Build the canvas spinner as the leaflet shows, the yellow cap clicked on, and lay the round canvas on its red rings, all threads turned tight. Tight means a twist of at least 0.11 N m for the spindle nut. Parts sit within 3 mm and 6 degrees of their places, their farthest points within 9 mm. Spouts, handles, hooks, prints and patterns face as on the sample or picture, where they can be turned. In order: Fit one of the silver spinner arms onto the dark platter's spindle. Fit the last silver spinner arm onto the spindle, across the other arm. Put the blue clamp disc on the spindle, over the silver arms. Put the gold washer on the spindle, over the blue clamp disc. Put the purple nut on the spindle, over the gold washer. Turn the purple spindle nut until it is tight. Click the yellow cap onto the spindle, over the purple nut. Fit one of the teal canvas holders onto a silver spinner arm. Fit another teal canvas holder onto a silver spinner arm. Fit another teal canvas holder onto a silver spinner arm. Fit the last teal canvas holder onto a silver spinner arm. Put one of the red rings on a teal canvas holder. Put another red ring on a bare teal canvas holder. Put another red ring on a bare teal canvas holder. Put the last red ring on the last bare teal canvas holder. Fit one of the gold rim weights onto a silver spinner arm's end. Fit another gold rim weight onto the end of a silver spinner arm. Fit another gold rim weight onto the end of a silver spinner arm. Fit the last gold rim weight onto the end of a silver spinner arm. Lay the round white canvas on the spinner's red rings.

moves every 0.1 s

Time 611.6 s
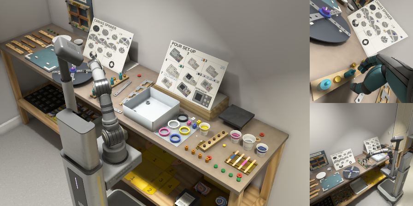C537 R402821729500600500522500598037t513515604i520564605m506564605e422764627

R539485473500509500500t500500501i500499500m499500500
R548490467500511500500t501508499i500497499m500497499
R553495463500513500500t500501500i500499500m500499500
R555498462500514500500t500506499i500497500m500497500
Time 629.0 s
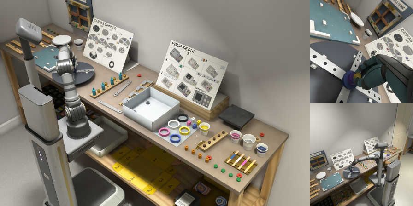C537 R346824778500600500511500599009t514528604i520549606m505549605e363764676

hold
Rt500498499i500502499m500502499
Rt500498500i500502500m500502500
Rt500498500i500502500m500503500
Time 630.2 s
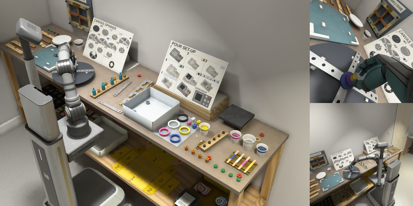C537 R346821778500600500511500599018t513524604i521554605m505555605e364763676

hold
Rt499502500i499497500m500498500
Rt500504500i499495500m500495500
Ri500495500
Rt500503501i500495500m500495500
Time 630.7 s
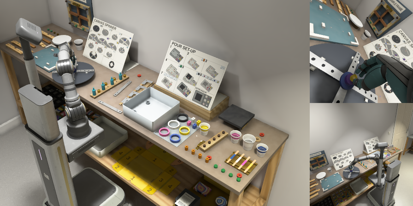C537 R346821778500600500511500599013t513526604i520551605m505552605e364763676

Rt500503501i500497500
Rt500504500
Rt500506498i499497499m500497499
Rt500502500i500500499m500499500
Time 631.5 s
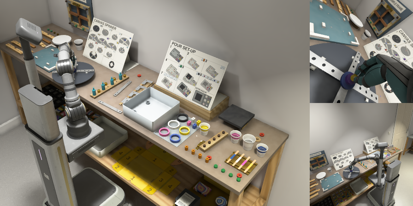C537 R346821778500600500511500599004t513531605i520548605m505547605e364763676

R501509500
R501509500
R501511500
R502512500i500499500
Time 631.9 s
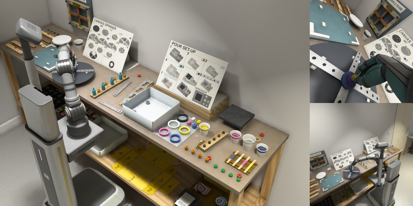C537 R346822778500600501511499599004t513531605i520548605m505548605e364763676

R502512500
hold
Ri500499500
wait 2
R501505500
R501500500m500499501
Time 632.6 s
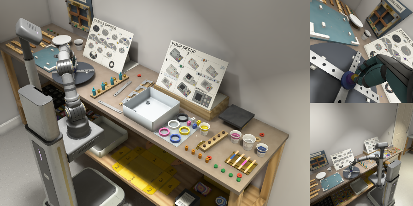C537 R346822778500600501511499599005t513531605i520548605m505548605e364763676

R501497500t500500499
R501495500t500497499i500501500m500502500
Rt500491499i501507500m500508499
Rt500492500i500508500
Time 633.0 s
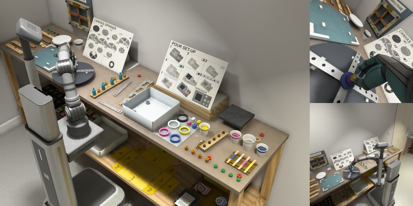C537 R346821778500600500511500599013t513526604i521552605m505552605e364763676

Rt500495501i500505500m500505500
R501500499t500499501
R501504499
R501508500
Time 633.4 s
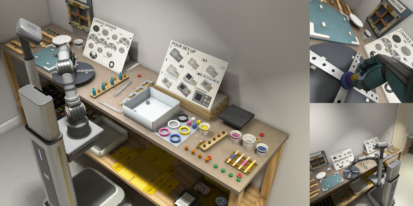C537 R346822778500600500511500599019t513523605i520555605m505555605e364763676

R502509500
R502507500
R501504500
hold
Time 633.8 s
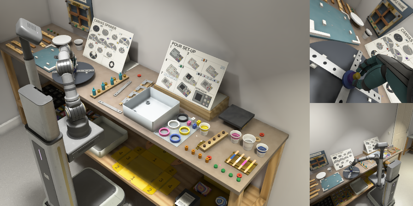C537 R346825778500600500511500599019t513523605i520555605m505555605e363764676

hold
Rt500504500i500497500m500497500
Rt500506500i500495500m500495500
Rt500506500i500495500m500495500
Rt500505500i500495500m500495500
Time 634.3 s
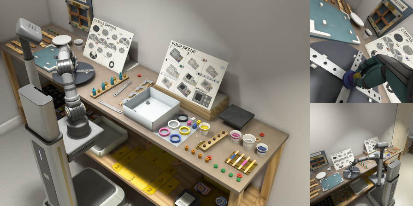C537 R346825778500600500511500599012t513527605i520552606m505552605e363764676

Rt500504498i499498499m500499499
Rt501507497i499497498m500499498
Rt501511496i498495498m500497498
hold
hold
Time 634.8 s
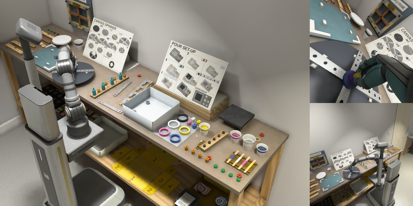C537 R346825778500600500511500599009t512529604i520551605m506549605e363764676

Rt501508497m500499499
Rt501507498i500496499m500499500
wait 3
R502498500
hold
R501497500
hold
Rt501509497i499495498
Rt501510497m499498499
Rt502511497
hold
Ri499495498m500498499
Ri499494498
Rt501508498i499496499
Rt500503499i500499500m500499500
Rt500499500i500501500m500501500
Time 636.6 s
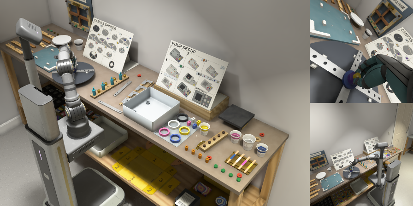C537 R346824778500600500511500599009t512528605i520551605m505549605e363764676

Rt500499500i500501500m500502500
Rt500499500i500502500m500503500
Rt500498500i500503500m500503500
Rt500497500i500503500m500503500
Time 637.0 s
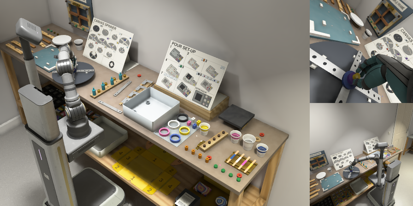C537 R346824778500600500511500599014t512526605i520553605m505552605e363764676

hold
Rm500502501
hold
Rm500502501
Rm500501500
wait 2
R505487497t501495500i500504500m500505500
R510477493500498500500t501493500i500507500m500507500
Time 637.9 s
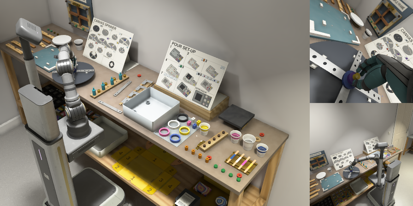C537 R346823778500600500511500599021t512522605i520556605m505556605e364763676

R524478482500495500500
R537489472500491501500
R546498466500490501500
R548502464500489500500
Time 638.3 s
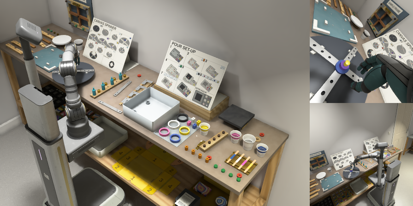C537 R357818769500600501502499600033t513517605i520562605m505562605e371760666

R549504464499489500500
R549504464499489500500
R549504464499489500500
R548504464500489500500e519503471
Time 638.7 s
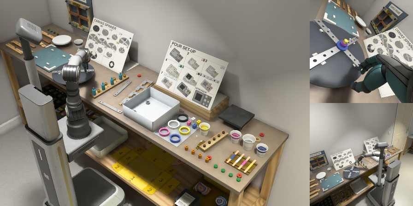C537 R375819756500600500488500599033t513517605i520562605m505562605e378760653

R548505464500489500500
R548505465500489500500
R547505466499489499500
R543505469499490499500
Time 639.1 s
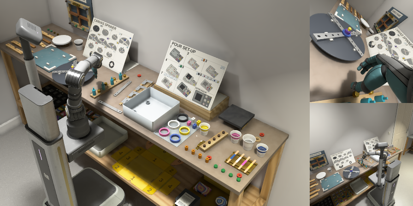C537 R393821743499600501475499597033t513517605i520562605m505562605e384761644

R533507476499492499500
R522508484499495500500
R512506492
R505503497500499500500
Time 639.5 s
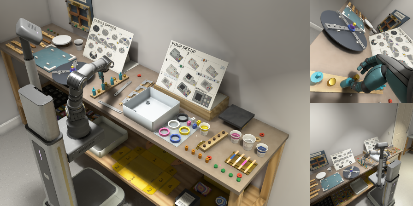C537 R402824736500600500467500595033t513517605i520562605m505562605e387762641

hold
hold
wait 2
R501510500
R502521499
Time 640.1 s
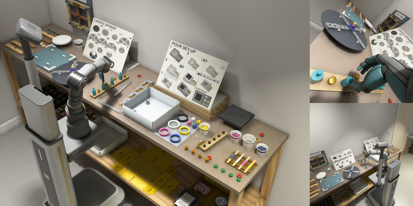C537 R402824736500600500467500594033t513517605i520562605m505562605e387762641

R501530499
R501531500
R500527500e504499508
R501520500e504500506
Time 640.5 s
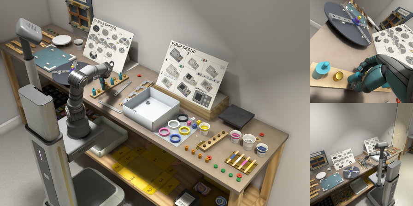C537 R402836736500600500467500594033t513517605i520562605m505562605e388762644

R501511500e503500503
hold
hold
Rt500505500i500497500m500497500
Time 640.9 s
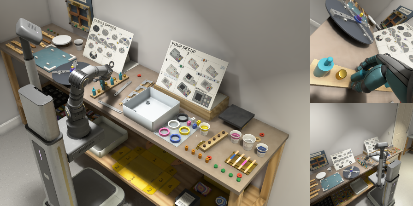C537 R402839736500600500467500594033t513517605i520562605m505562605e388762645

Rt500507500i500494500m500495500
Rt500507500m500495500
Rt500506500i500494500m500495500
Rt500505500i500494500m500495500
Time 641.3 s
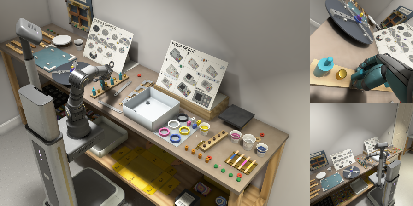C537 R402839736500600500467500594021t513523605i520557605m505557605e388762645

Rt500505500i500494500m500495500
Rt500500499i499499500m500495500
Rt500505498i499497499m500498499
Rt501511497i499495498m500497498
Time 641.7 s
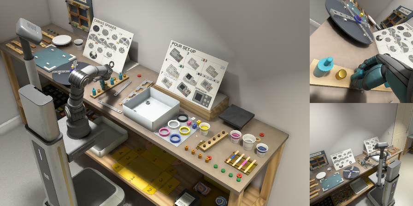C537 R402838736500600500467500594017t513524605i520554606m505553606e388762645

Rt501515496i499493498m500496498
hold
Rm500495498
Ri499492498
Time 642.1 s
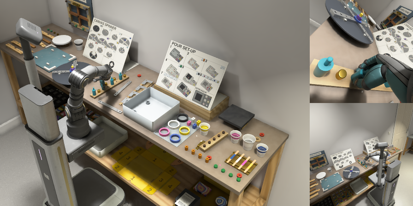C537 R402839736500600500467500594015t513526605i520554606m505553605e388762645

hold
hold
Rt502514496
Rm500494497
R500500500
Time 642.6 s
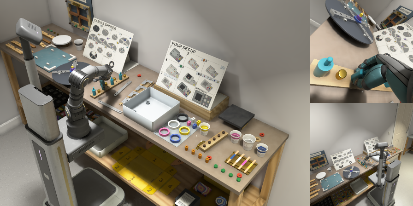C537 R402839736500600500467500594015t513526605i521553606m505553605e388762645

Rt502515495i498492497
hold
hold
R499485502
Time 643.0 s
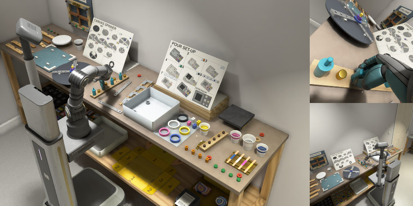C537 R402839736500600500467500594015t513526605i521554605m505553605e388762645

R496471505
R485464517500501500500
R473468530
R464477540499502500500
